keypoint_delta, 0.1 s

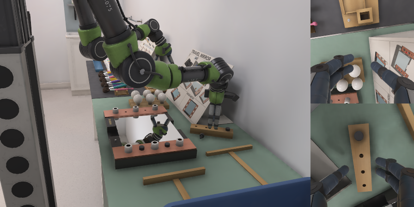R 247 449 944, 0 100 -2, -24 -2 -97, 52, tips 0 -35 145, 12 34 147, -12 34 147. L 48 353 1360, 0 100 0, 100 0 4, 33, tips 0 25 145, 12 -24 147, -12 -24 146. Base. Camera 505, 1 37 93, 100 -3 0

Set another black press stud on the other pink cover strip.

R529477496503500471495500520t500511501i500488500m500488500 L500500500496500500505500500t500500500i500499500m500500500 B500500500
